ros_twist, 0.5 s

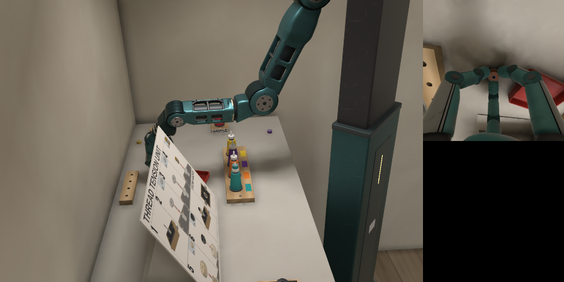R 422 318 17, 0 0 -100, -94 -35 0, 15, tips 0 -16 152, 14 8 152, -13 8 151. Base. Camera -536 1158 822, 58 -66 -48, -77 -63 -6

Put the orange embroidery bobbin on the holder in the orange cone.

twist: {linear: {x: -0.105, y: -0.067, z: 0.106}, angular: {x: 0.01, y: -0.01, z: -0.16}}
gripper: {position: 0.000}
thumb: {thumb_x: 0.000, thumb_y: -0.008, thumb_z: 0.003}
index: {index_x: 0.010, index_y: 0.006, index_z: 0.005}
middle: {middle_x: -0.008, middle_y: 0.006, middle_z: 0.005}
cmd_vel: {linear: {x: 0.000, y: 0.000}, angular: {z: 0.000}}
